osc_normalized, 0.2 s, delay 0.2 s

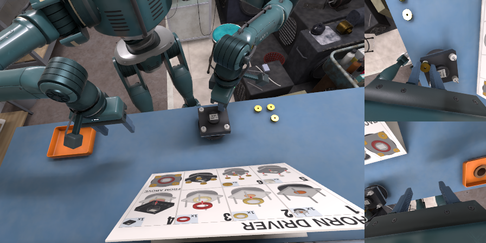R 426 -189 164, 0 -1 -100, -36 -93 1, 68. L 455 132 91, 0 0 -100, 63 -77 -1, 24. Base. Camera 705 -56 587, -45 8 -89, 41 90 -13

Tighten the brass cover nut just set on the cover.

[0.000, 0.000, 0.000, 0.000, 0.000, 0.000, -0.23, 0.000, 0.000, 0.000, -0.006, 0.013, -0.664, 0.73, 0.000, 0.000, 0.000]
